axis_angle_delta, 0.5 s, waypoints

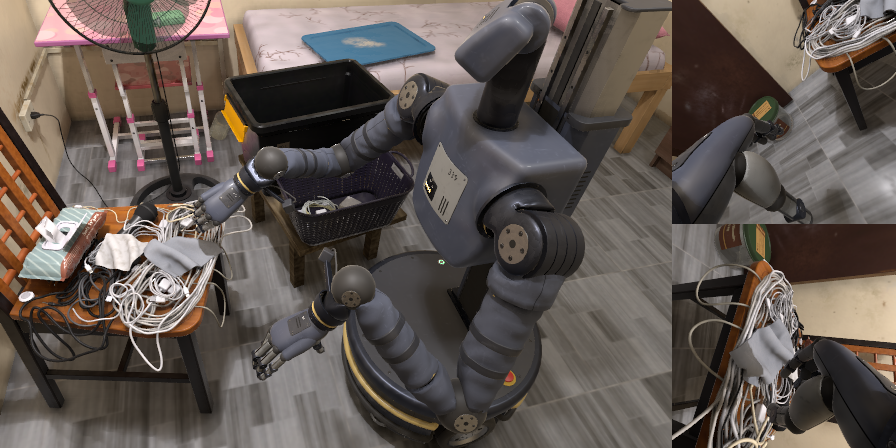R 581 -222 532, 48 -47 -75, 69 72 0, 23, tips 15 21 124, 15 73 126, 7 43 74, -10 40 66, -21 40 59. L 456 160 515, 0 0 -100, -100 0 0, 96, tips 15 12 123, 21 -106 124, 4 -106 125, -13 -107 122, -28 -104 102. Camera 540 626 1317, -23 -69 -69, -96 26 6

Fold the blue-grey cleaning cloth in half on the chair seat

right position: 0.7 1.0 -2.6; rotation: -0.31 0.89 -0.35 0.1; gripper: 1.2; thumb: 0.0 0.7 0.0; index: 0.0 -0.8 0.0; middle: 0.0 0.0 0.0; ring: 0.0 0.0 0.0; little: -0.1 0.0 -0.1
left position: 0.0 0.0 0.0
